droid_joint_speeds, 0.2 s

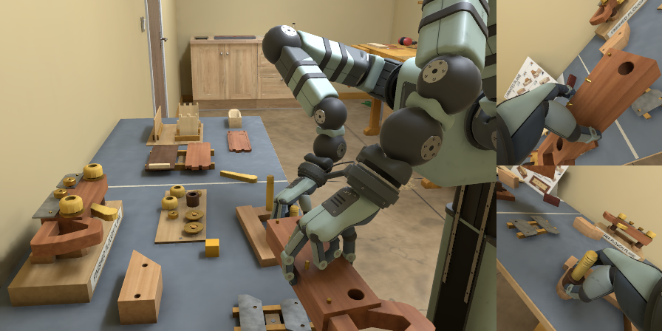R joints 111 10 60 130 54 47 27, 405 33 907, 6 39 -92, 99 6 9, 25, tips 13 21 104, 20 58 105, 6 59 105, -8 36 47. L joints 151 -10 -39 125 -37 3 -10, 472 316 1026, 1 1 -100, -100 -5 -1, 66, tips 13 -1 104, 21 -80 105, 6 -80 105, -9 -36 47. Torso joints 725. Base. Camera 675 746 1357, -22 -90 -37, -97 24 0

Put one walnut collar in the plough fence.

[-0.06, 0.00, -0.03, -0.03, -0.04, 0.05, -0.06, 0.86, -0.005, -0.054, 0.021, 0.005, 0.031, 0.010, 0.001, 0.032, 0.014, 0.000, 0.000, 0.000, -0.01, 0.00, 0.00, 0.00, 0.00, 0.01, 0.00, 0.37, 0.000, 0.000, 0.000, 0.000, 0.000, 0.000, 0.000, 0.000, 0.000, 0.000, 0.000, 0.000, 0.002, 0.000, 0.000, 0.00]
